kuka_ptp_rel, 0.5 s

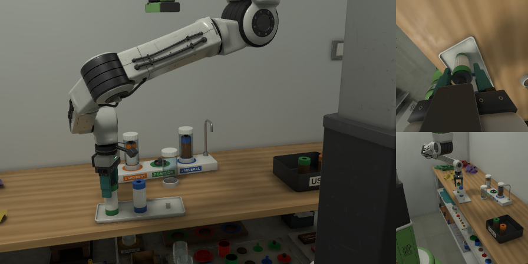R joints -90 76 119 88 -75 -61 -60, 641 299 87, 0 0 -100, 81 -58 0, 54. Torso joints 589. Base. Camera -515 594 613, 85 -45 -28, -47 -88 -2

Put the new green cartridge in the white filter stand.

PTP_REL {A1 0.04, A2 -0.04, A3 -0.02, A4 -0.10, A5 -0.02, A6 -0.01, A7 0.08}
GRIP(14.3)
